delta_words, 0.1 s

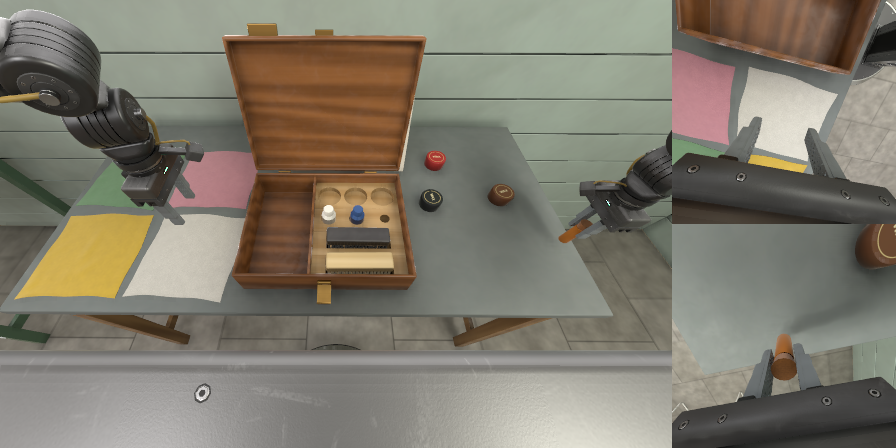R 616 545 337, 0 100 1, 0 -1 100, 27. L -324 430 321, 0 100 1, -1 1 -100, 58. Base. Head 0 57. Camera 634, 0 84 54, 100 0 0

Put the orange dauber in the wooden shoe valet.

R left 12 up 33 away 2 tipaway 0 close 5 L right 0 B500500500
